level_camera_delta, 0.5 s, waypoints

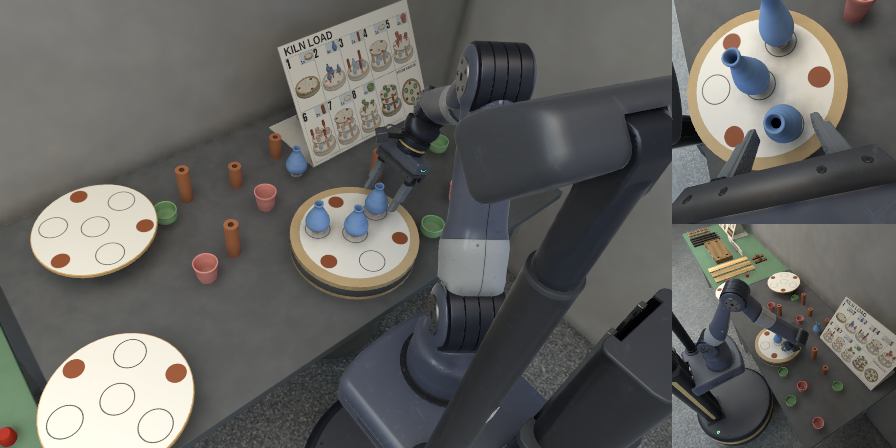R 164 880 853, -38 88 -28, -59 1 81, 70. Base. Camera 974, 5 75 65, 100 -7 0

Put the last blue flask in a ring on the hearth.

R485427551509486494507 B500500500
